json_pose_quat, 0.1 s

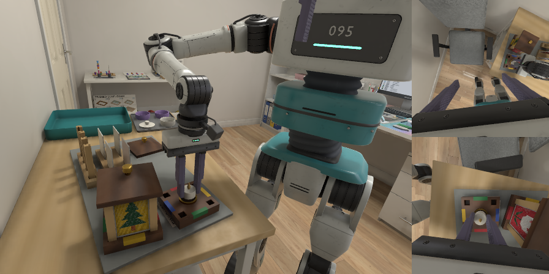R 402 -215 63, 0 0 -100, 88 -47 0, 34. L 436 60 442, 0 0 -100, 0 -100 0, 128. Base. Camera 785 76 428, -76 -50 -40, -57 82 7
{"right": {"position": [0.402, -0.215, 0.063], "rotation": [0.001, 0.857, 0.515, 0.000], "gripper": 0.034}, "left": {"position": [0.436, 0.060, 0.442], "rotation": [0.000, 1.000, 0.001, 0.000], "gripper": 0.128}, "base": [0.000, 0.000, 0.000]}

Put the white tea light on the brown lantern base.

{"right": {"position": [0.402, -0.215, 0.061], "gripper": 0.025}}
